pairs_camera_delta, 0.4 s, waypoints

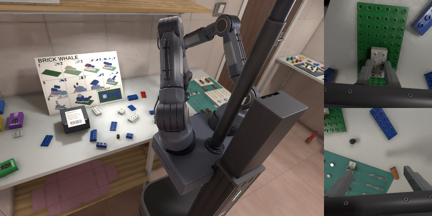R 88 -207 1261, -13 76 63, -80 -45 38, 103. L 89 -6 1148, -13 76 64, -80 -46 38, 25. Base. Camera 1551, 13 -76 -63

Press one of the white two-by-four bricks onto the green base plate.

R: position x=+0 y=+0 z=+1 rotation rx=+0.0 ry=+0.1 rz=-0.1 | L: position x=-2 y=+13 z=+9 rotation rx=+0.0 ry=+0.1 rz=-0.1 grip=-13 | base forward=+0 left=+0 turn_left=+0.0
